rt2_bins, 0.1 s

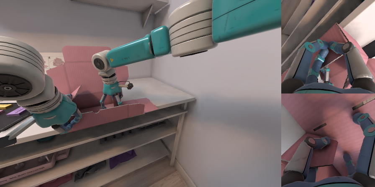R 601 -69 824, 19 -12 -97, -22 96 -16, 48, tips 0 -4 121, 62 0 123, 0 58 123, -11 0 123. L 468 93 854, 51 1 -86, -2 100 0, 4, tips 0 9 123, 9 0 123, 0 -8 123, -98 0 106. Base. Head -21 23. Camera 161 -33 1058, 86 -33 -39, -36 -93 0

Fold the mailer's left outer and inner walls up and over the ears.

0 128 128 128 128 128 128 188 128 128 128 128 128 128 128 128 128 128 128 128 128 128 128 128 128 128 250 128 128 128 128 128 128 128 128 128 127 128 127 128 128 128 128 128
